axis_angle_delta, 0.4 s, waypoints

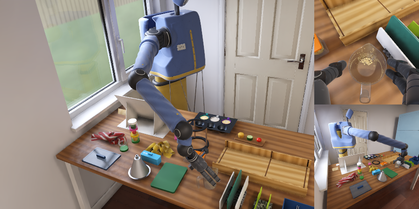R 942 -468 85, 6 50 -87, 99 -11 0, 101, tips 0 -63 177, 15 61 178, -15 61 178. Base. Camera 1797 -1179 1132, -78 41 -47, 51 85 -10

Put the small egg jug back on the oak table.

position: -2.3 0.6 10.1; rotation: 0.18 0.95 -0.25 0.3; gripper: 10.2; thumb: 0.0 0.0 0.0; index: 0.0 0.1 0.0; middle: 0.0 0.0 0.0
base: 0.0 0.0 0.0
